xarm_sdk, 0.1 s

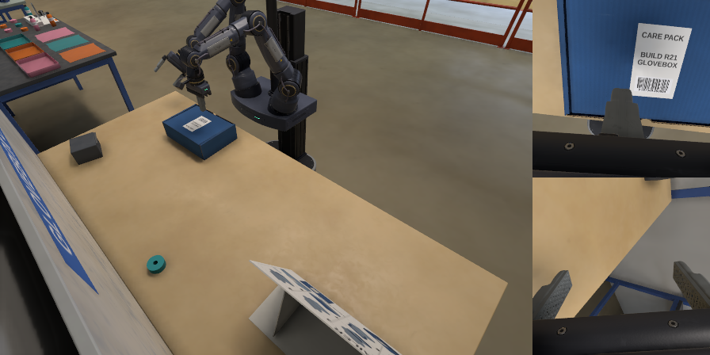R 463 -303 988, 78 -23 -58, 55 -17 82, 110. L 507 89 981, 1 1 -100, 6 -100 0, 0. Base. Camera 1077 1152 1675, -46 -54 -70, -72 69 -6
right.set_servo_cartesian([463.0, -303.0, 988.3, 125.2, -0.2, 73.6])
right.set_gripper_position(850)
left.set_servo_cartesian([507.2, 88.6, 980.7, -179.8, -0.7, 3.7])
left.set_gripper_position(0)
base.move(0.0, 0.0, 0.0)

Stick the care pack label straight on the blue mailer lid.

right.set_servo_cartesian([463.2, -303.0, 988.3, 125.2, -0.2, 73.6])
left.set_servo_cartesian([532.3, 77.1, 959.0, -179.9, -0.2, 3.7])
base.move(0.1, 0.0, 0.0)
